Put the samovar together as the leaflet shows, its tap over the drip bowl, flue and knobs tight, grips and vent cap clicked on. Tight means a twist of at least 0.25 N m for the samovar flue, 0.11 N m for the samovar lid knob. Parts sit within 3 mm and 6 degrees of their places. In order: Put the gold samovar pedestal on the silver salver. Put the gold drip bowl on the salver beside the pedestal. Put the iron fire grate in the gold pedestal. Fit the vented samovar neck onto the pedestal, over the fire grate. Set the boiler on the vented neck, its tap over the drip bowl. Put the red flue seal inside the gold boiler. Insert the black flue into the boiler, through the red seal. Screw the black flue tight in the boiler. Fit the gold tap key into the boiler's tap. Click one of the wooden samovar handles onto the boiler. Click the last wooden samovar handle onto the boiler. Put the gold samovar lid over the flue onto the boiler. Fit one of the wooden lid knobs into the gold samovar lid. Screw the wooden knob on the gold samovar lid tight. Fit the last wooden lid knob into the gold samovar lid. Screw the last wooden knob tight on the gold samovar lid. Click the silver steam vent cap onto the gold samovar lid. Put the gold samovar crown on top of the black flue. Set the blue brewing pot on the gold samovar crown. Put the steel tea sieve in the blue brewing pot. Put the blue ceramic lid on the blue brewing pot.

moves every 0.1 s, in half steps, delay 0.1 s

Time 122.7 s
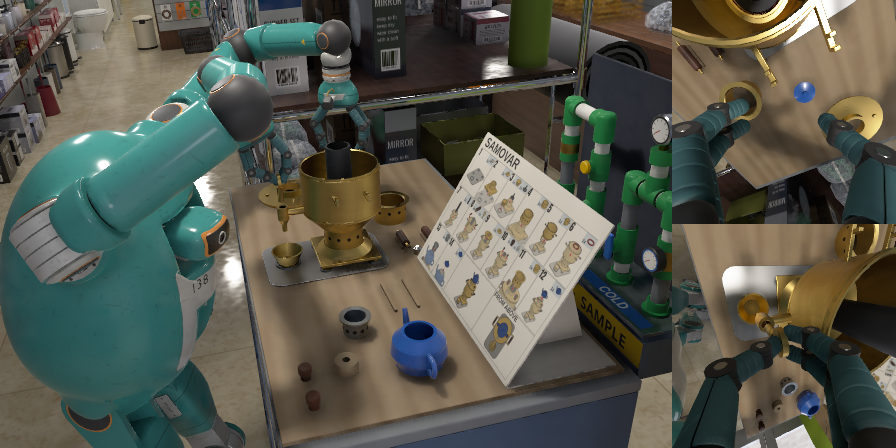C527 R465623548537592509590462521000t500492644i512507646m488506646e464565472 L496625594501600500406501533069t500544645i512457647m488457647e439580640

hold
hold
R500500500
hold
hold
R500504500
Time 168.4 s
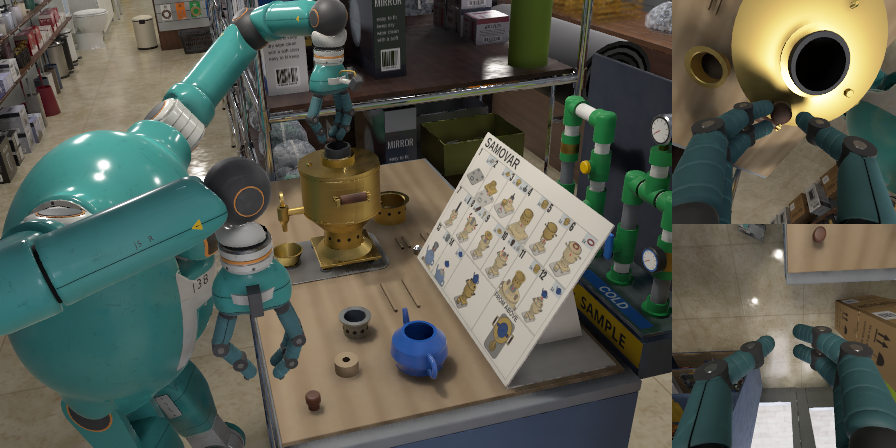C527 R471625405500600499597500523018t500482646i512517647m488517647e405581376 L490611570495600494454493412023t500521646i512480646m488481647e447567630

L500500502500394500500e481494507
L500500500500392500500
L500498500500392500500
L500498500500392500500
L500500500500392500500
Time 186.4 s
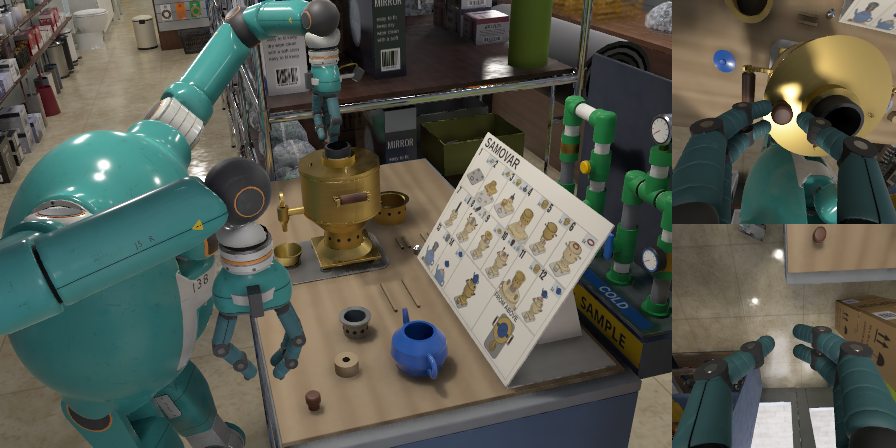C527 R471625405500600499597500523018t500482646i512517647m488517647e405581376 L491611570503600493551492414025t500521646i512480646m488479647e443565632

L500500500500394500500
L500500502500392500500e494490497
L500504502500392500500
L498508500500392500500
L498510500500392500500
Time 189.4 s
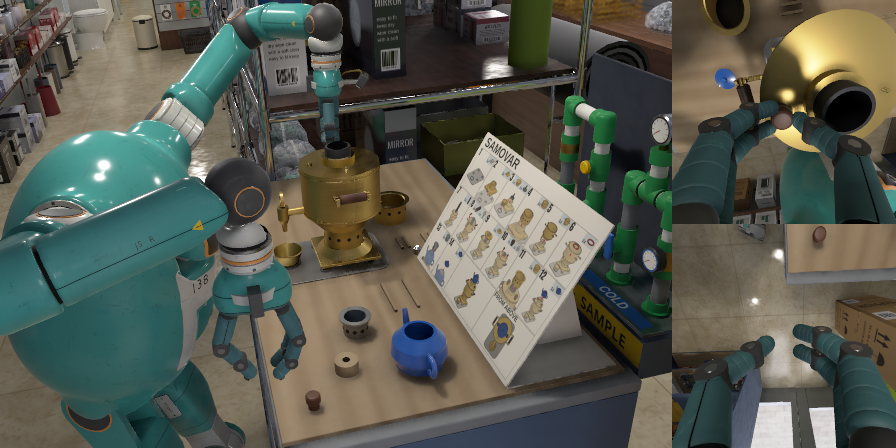C527 R471625404500600499597500523018t500482646i512517647m488517647e405581376 L491613570498600493481493402013t500516646i512486646m488485647e445567631

L500500500500612500500e515498490
L500500500500612500500
L498500500500610500500
L498500500500610500500e515500490
L498500500498612500500
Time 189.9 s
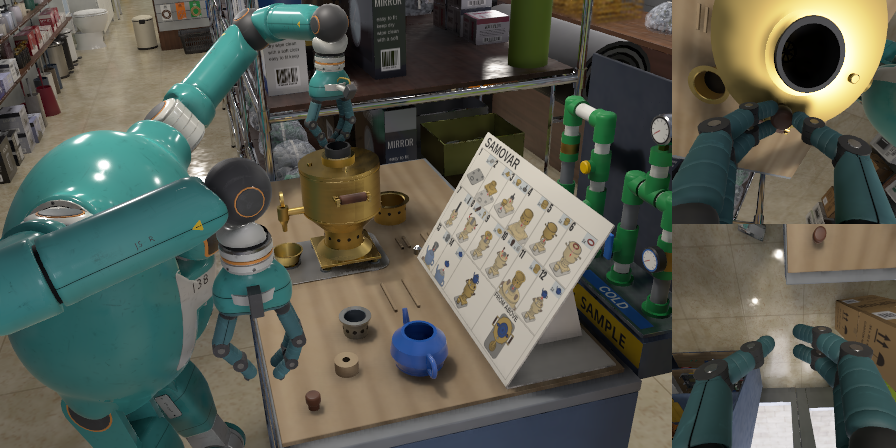C527 R471625405500600499597500523018t500482646i512517647m488517647e405581376 L490613570493600500403493477013t500516646i512486646m488485647e449567629

L498500500498604500500
L498500500500564500500
L500500498500524500500
L500500498
Li500514495
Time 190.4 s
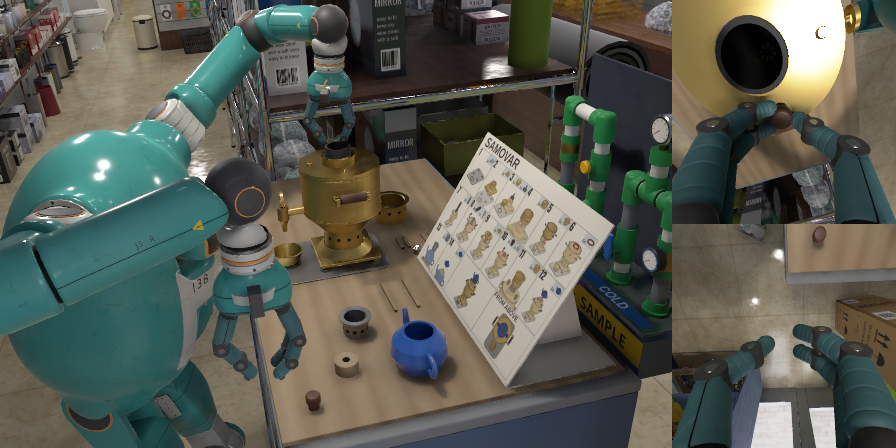C527 R471625405500600499597501523018t500482646i512517647m488517647e405581376 L491613570494600502402494516013t500515645i512485646m488485647e451568629

Lt500488495i500510496m500510496
L498500500500496500500t500496499i500504499m500503499
L498500500500492500500t500501500i500499500m500499500
L498500498500492502500t500502500i500498500m500498500
L500498498500492502500t500503500i500497500m500497500
L500496500500492500500t500504500i500496500m500497500
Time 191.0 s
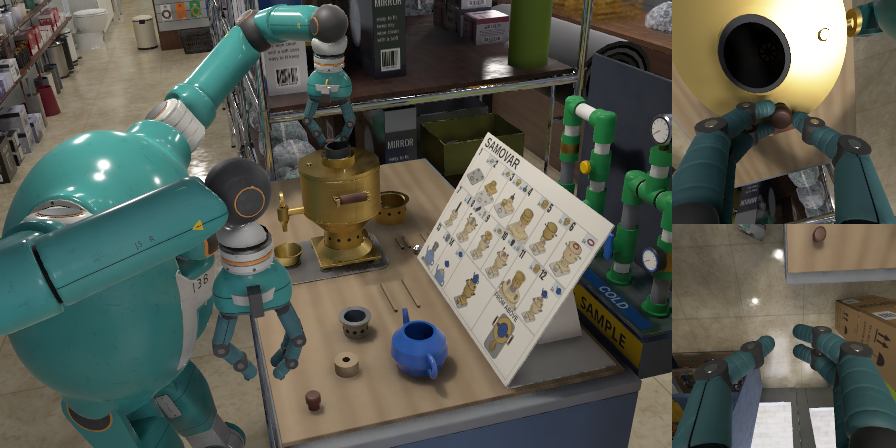C527 R471625405500600499597501523018t500482646i512517647m488517647e405581376 L490613570493600502401493511017t500517646i512482647m488483647e451568628

L500494500500486500500t500504500i500496500m500496500
L500496500500460500500i500499500m500498500e492492499
L502498500500432500500
L500502500500420500500
L500506500500422500500
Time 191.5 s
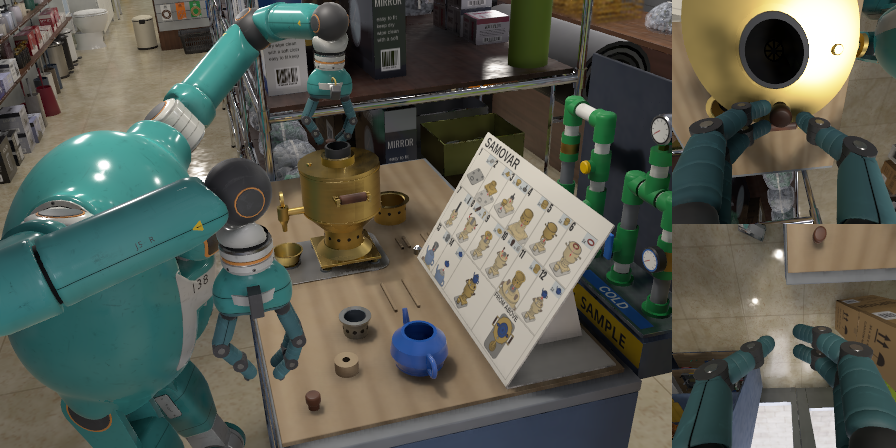C527 R471625404500600499597501523018t500482646i512517647m488517647e405581376 L490613570493600499404493473025t500521646i512480647m488479647e449567629

L500506502500452500500
L500502502500484500500
hold
hold
L500500500500496500500t500494500i500505500m500507500
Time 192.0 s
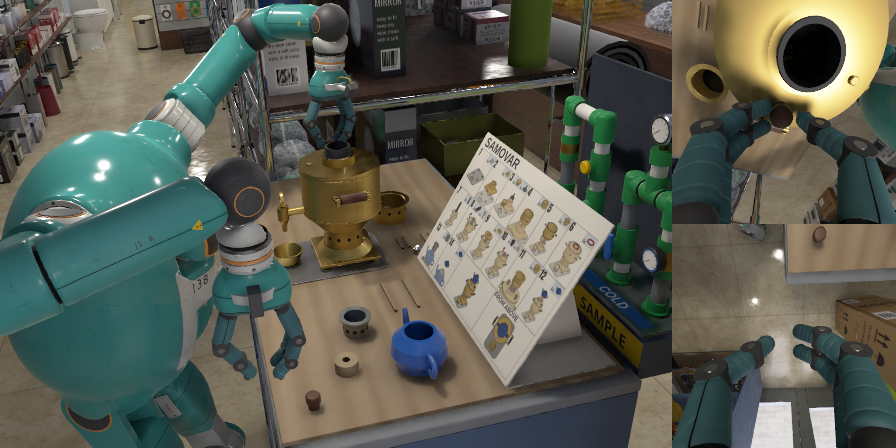C527 R471625405500600499597500523018t500482646i512517647m488517647e405581376 L490613570493600497416493446025t500521646i512480647m488479647e449567630

L500500500500492500500
L500500500500492500500t500494500i500505500m500507499
L500500500500492500500t500499500i500501500
L500500500500498500500t500491496i500507497m500508497
L500502500500506500500t500482491i500514494m500514494
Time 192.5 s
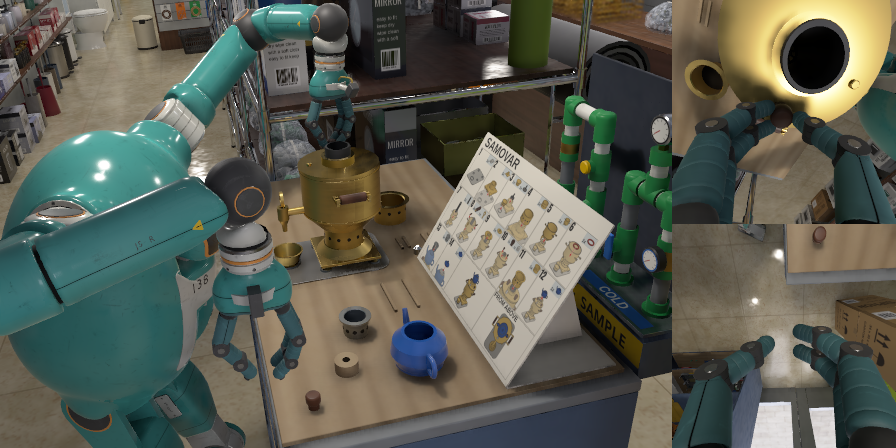C527 R471625405500600499597500523018t500482646i512517647m488517647e405581376 L490613570493600496420493441016t500517646i512483647m488485647e449567630

L500500498500508500500t500475487i500519492m500519492
L500500498500514500500
L500500500500536500500e501492494
L500500500500562500500i500519492
L498500500500572500500
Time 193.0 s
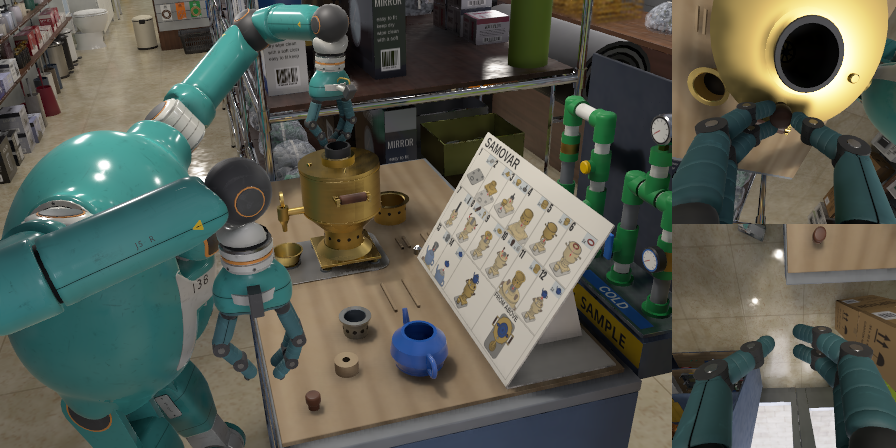C527 R471625405500600499597500523018t500482646i512517647m488517647e405581376 L491614570493600498409493460012t500514645i512484646m488487646e449566629

L498500498500570500500
L497500496500544500500
Lt500479489i500522491m500515493
L497498494500504500500
hold
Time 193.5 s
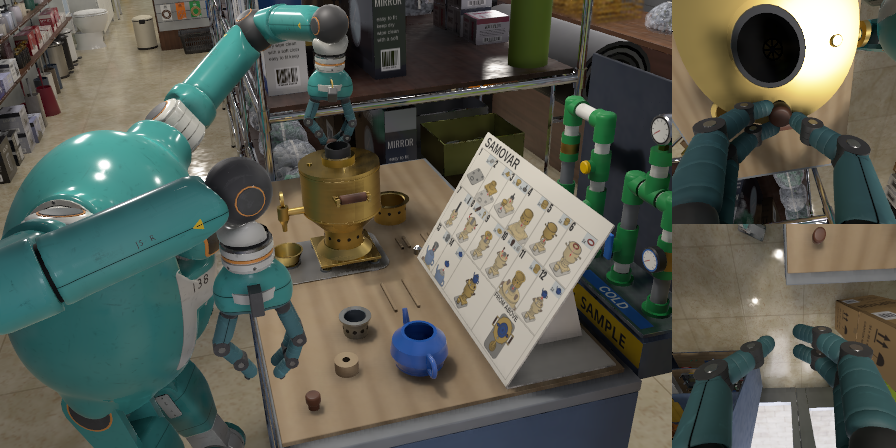C527 R471625405500600499597501523018t500482646i512517647m488517647e405581376 L491614571494600502400494498011t500513644i512482646m488489646e450567629

Lt500484493i500518494m500511496
Lt500494498i500506499m500504499
L497498496t500501500i500499500m500499500
Lt500502500i500498500m500498500
Lt500503499i500498499m500497499
Lt500504500i500497500m500496500
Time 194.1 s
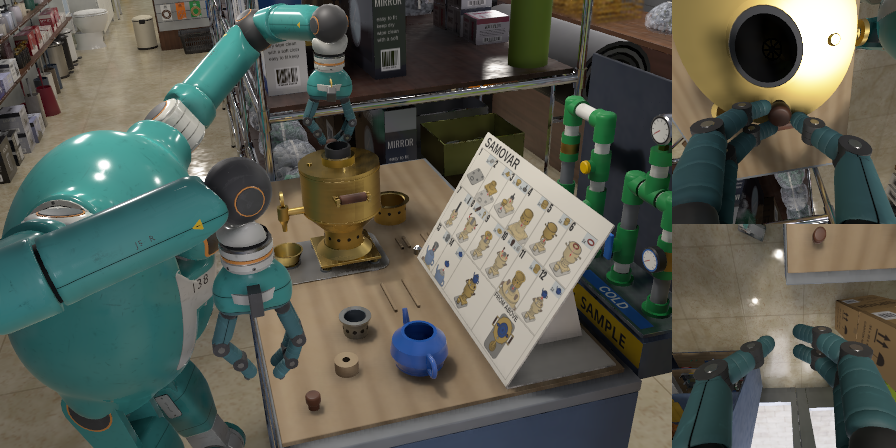C527 R471625405500600499597501523018t500482646i512517647m488517647e405581376 L490613571494600502400494499017t500516645i512479647m488486647e450567629

L499496496t500507501i500495500m500491500
L500486498t500506501m500490500
L502474500t500505501i500499500m500491500
L502468502500498500500i500502500m500497500
L503470504m500501500
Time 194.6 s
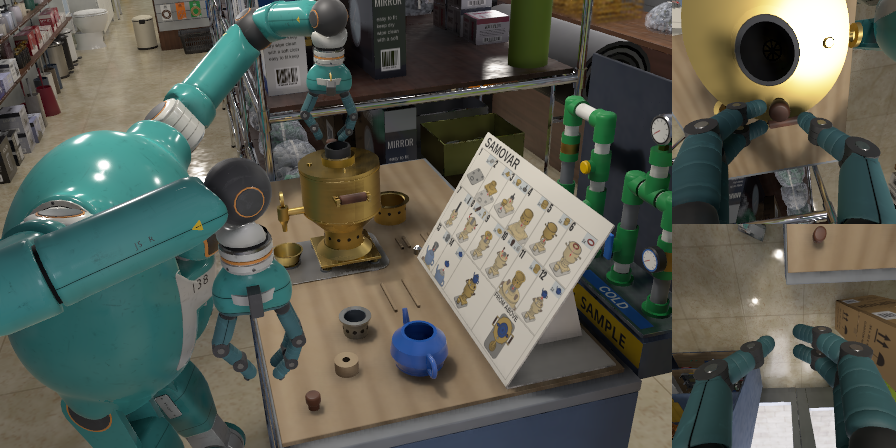C527 R471625404500600499597500523018t500482646i512517647m488517647e405581376 L491608571494600501400494498031t500523646i512475647m488475647e450566628

L502482502
hold
hold
R508522525500474500500t500497500i500504500m500504500
R515544550502446498500t500488500i500512500m500512500
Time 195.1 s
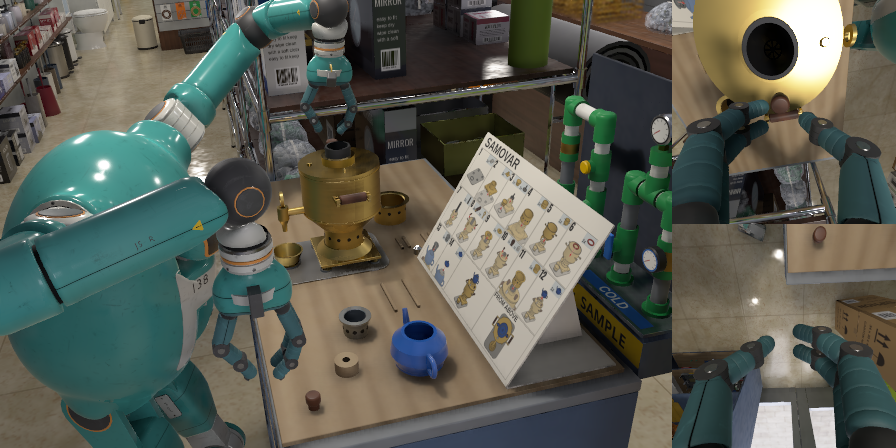C527 R472626407500600499595500530019t500481646i512518647m488517647e406582376 L491606571494600502400494498030t500524646i512477647m488477646e450565627

R519554560502436498500
R516552558502436498500
R516552558502436498500e541510506
R516552558502436498500
R516552558504436497500
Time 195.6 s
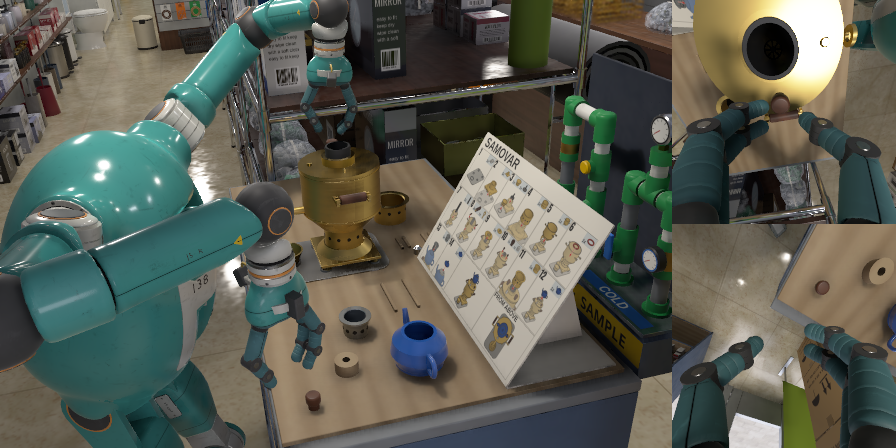C527 R477641423501600501561499579041t500470646i512529647m488528647e417585377 L491606571494600502400494498030t500524646i512477647m488477646e451566627

R516554558504436499500
R516554556502438500500
R515554552502442500500
R512556541502454500500
R506554527502470498500
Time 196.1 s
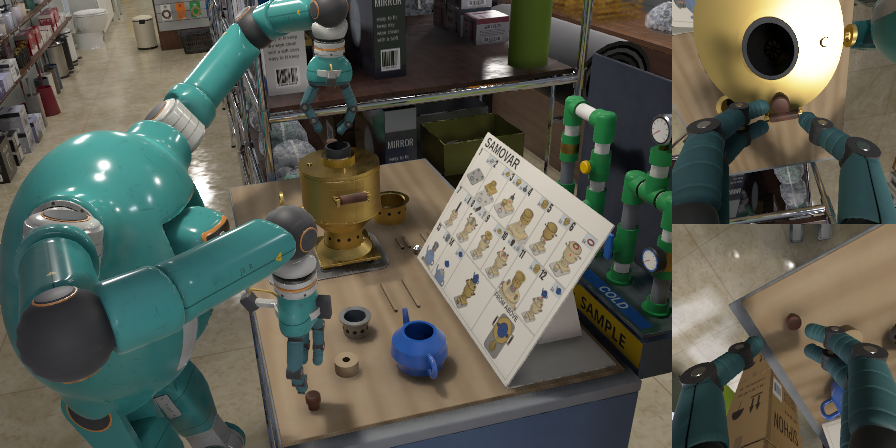C527 R481656437500600503510497599042t500470646i512529647m488529647e431594380 L491606571494600502400494498030t500524646i512477647m488477646e451566627

R502534514502486498500
hold
R500500500500500500500
hold
R500502500t500505500i500495500m500495500
R500514498t500506500i500494500m500494500
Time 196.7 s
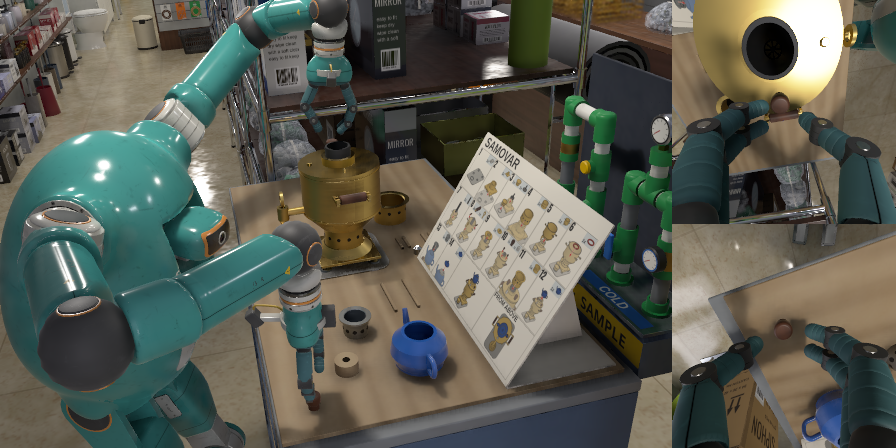C527 R482661439500600504504496600040t500471646i512528647m488528647e433596381 L491606571494600501400494498030t500524646i512477647m488477646e451566627

R500528498t500506500i500494500
R500534498t500506500i500494500m500494500
R500530498t500506500i500494500m500494500e502506500
R498518500t500506500i500494500m500494500 Le494492499
Rt500506500i500494500m500494500
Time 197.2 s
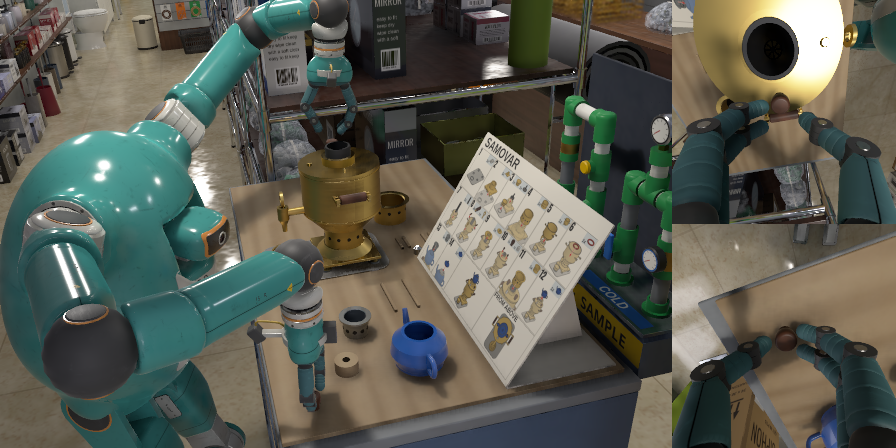C527 R481668438500600504504496600021t500481646i512519647m488519647e433598381 L491606571493600501400494498030t500524646i512477647m488477646e450565627

Rt500506500i500494500m500494500
R500502500t500506500i500494500m500494500
Rt500502499i500498499m500498499
Rt500507496i500495497m500494497
Rt500514494i500491496m500489496
Rt500518492i500487495m500486494
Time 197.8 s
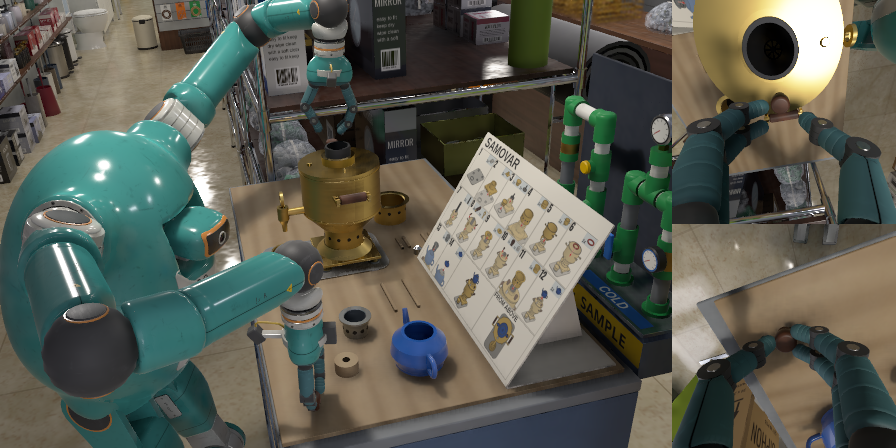C527 R481668438500600504504496600014t500484646i512514647m488516647e433598381 L491606571493600501400494498030t500524646i512477647m488477646e450565627

hold
Rt500516493
hold
Rt500511495i500492497m500490496
R500494500 L506500501500500498500
R500470500 L545502502499500496500
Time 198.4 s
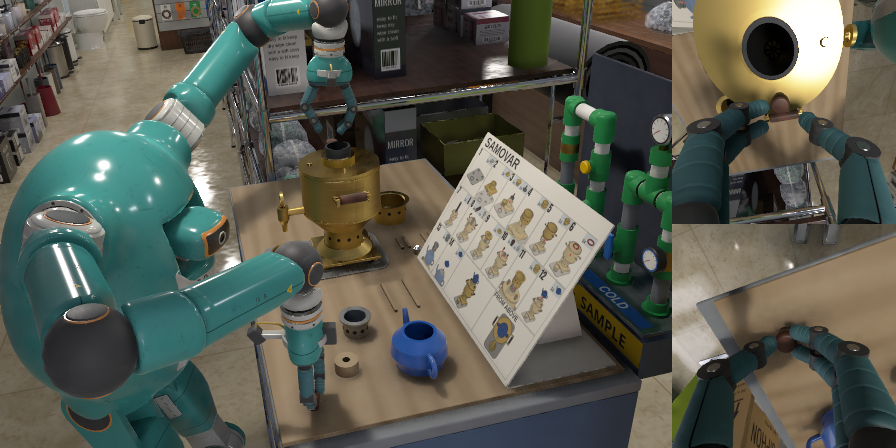C527 R481668438500600504504496600013t500485645i512514646m488515647e433598381 L491606571494600501400494498030t500524646i512477647m488477646e450565627

R500442500m500491497 L585508502499500492500
R502420500 L601518502499500492500
R502412498 L595524503499500492500
R500442500 L557518502499500494500
R500480500 L518506501
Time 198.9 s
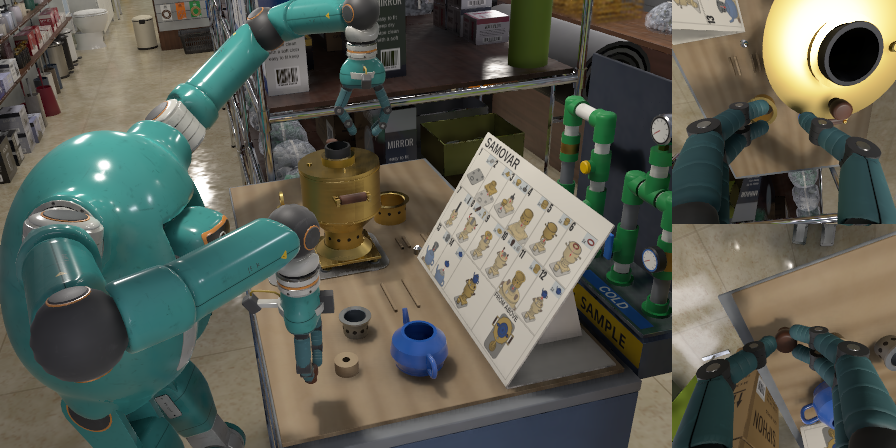C527 R482650438501600504504496600013t500485645i512514646m488515647e431591381 L513610571499600500400499498030t500524646i512477647m488477646e460566621

L502500500
L500498500500500498500
R500502500 L500500500 B500500501
B500500508
B500500520
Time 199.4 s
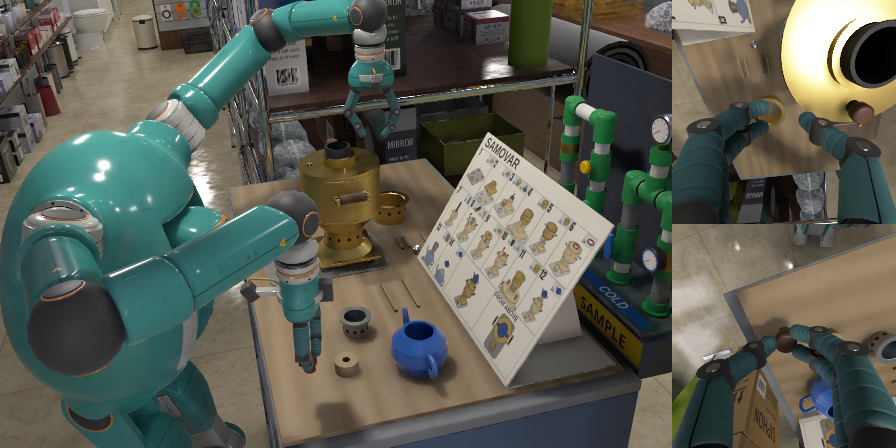C527 R482649438500600504504496600013t500485645i512514646m488515647e433591381 L513610572500600500400500497030t500524646i512477647m488477646e458566622

L500500500 B500500535
B501500548
B501501558
B501501566
B501501571
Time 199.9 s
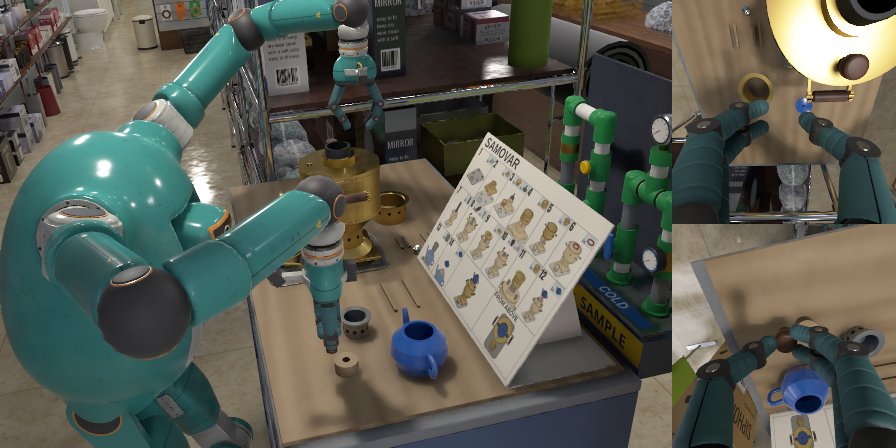C527 R493649454499600504487496599013t500485645i512514646m488515647e457591391 L502610591501600500402501481030t500524646i512477647m488477646e437566632

B501501572
B500501570
B500500565
B501500557
B501500546
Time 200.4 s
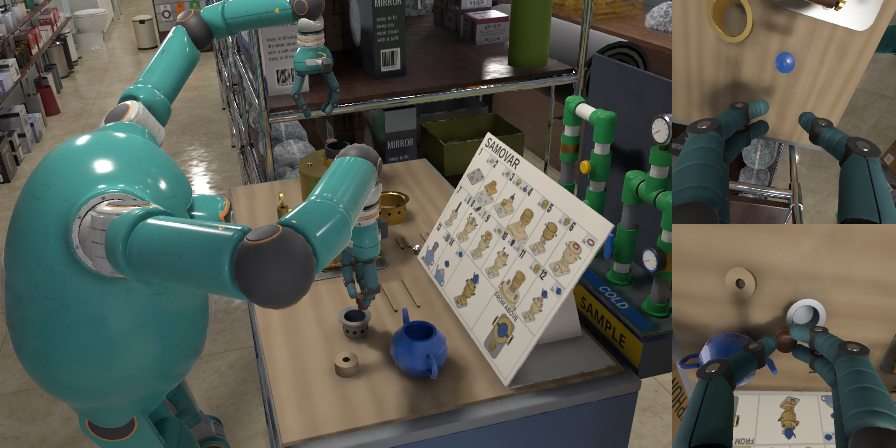C527 R505649482498600503462496592013t500485645i512514646m488515647e486591411 L478610617501600500410501456030t500524646i512477647m488477646e406566639

B501500533
B500500519
hold
hold
hold
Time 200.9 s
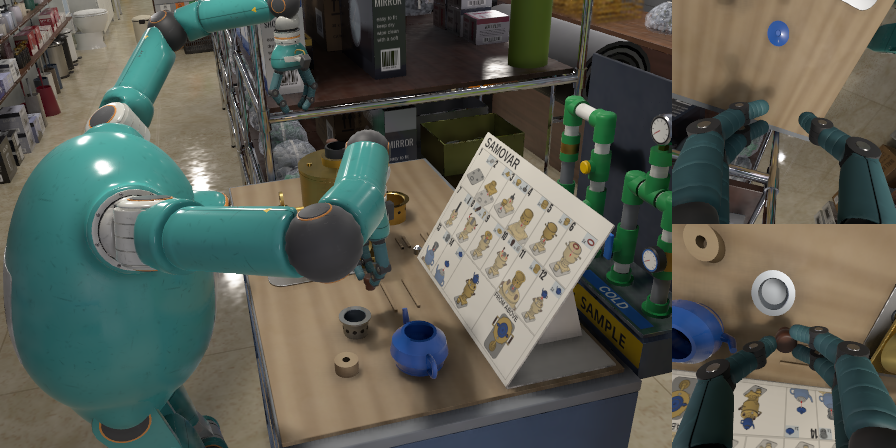C527 R507649492498600503454496589013t500485645i512514646m488515647e492591417 L469610623501600500414501448030t500524646i512477647m488477646e397566639

hold
hold
hold
hold
R495466525500474500500
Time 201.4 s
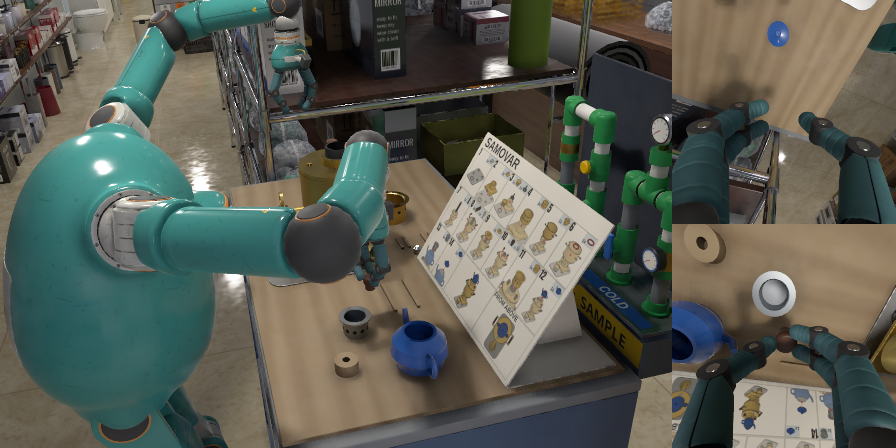C527 R507649492498600504454496589013t500485645i512514646m488515647e492591417 L469610623500600500414501448030t500524646i512477647m488477646e397566639

R491432552500448500500
R489418564500440500500
R489420564500440500500
R489420562500438500500
R488420560500438500500
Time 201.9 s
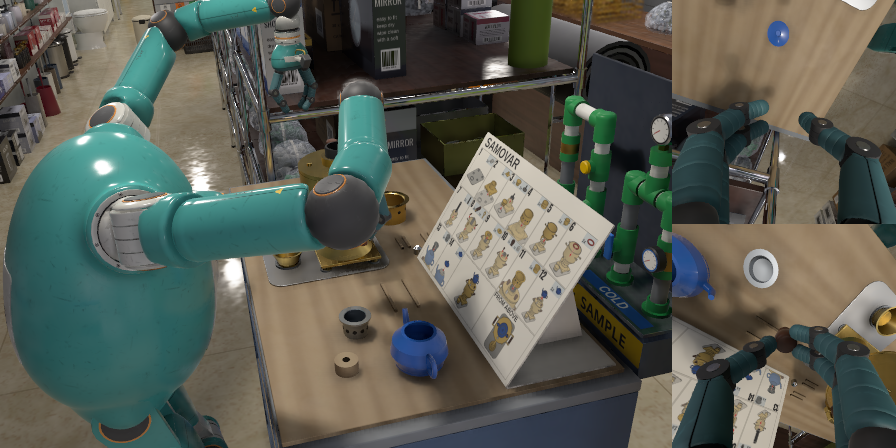C527 R505629507496600502415496552013t500485645i512514646m488515647e500586434 L469610623500600500414501448030t500524646i512477647m488477646e397566639

R488420560500440500500e513466575
R486424560500440500500e502452574
R487432564500440500500e492440574
R487442568500440498500t500512495m500489496e488442574
R487464577500442498500m500490496e487452579
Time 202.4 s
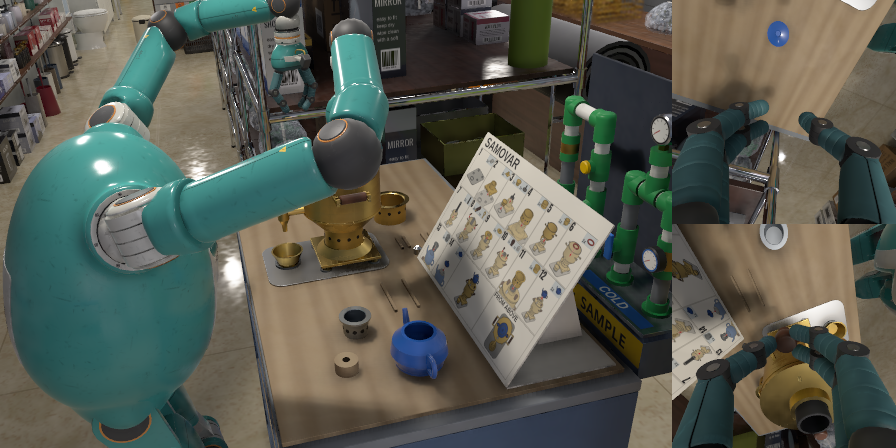C527 R501608527496600499400495492013t500485645i512514646m488515647e500573455 L469610623500600500414500448030t500524646i512477647m488477646e397566639

R485486579500446500500e491474580
R487502566500456500500e495494565
R490516546502470500500
R495514523502484500500
hold
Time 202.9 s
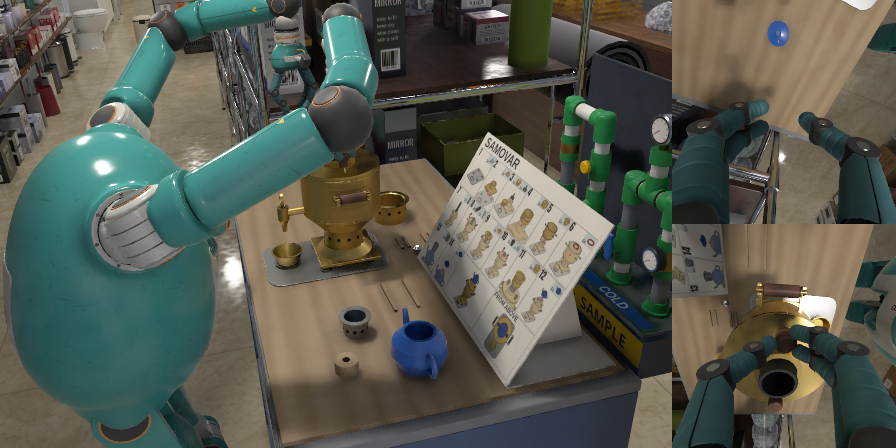C527 R498609540495600498407495463013t500485645i512514646m488515647e499571470 L469610623500600500414501448030t500524646i512477647m488477646e397567639

hold
hold
R502506500502500500500
R504514501502500502500
R504516499502500502500
